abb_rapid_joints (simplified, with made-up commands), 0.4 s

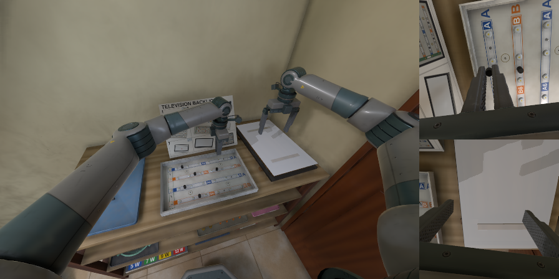R joints 85 52 -75 85 -94 100 -148, 660 -416 173, 0 0 -100, 0 -100 0, 128. L joints 80 -5 -82 64 77 -93 -15, 648 -130 73, 0 1 -100, -99 -11 0, 12. Torso joints 677. Base. Camera 140 -15 610, 75 -10 -66, -14 -99 0
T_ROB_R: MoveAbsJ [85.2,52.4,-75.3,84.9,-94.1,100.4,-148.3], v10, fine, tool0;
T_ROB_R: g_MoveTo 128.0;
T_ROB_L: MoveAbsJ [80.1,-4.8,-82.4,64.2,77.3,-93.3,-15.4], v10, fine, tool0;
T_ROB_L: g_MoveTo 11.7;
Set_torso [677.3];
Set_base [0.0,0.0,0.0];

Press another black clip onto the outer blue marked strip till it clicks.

T_ROB_R: MoveAbsJ [85.2,52.4,-75.3,84.9,-94.1,100.5,-148.2], v10, fine, tool0;
T_ROB_L: MoveAbsJ [78.4,-9.4,-83.5,58.9,75.6,-90.9,-16.0], v150, fine, tool0;
T_ROB_L: g_MoveTo 0.0;
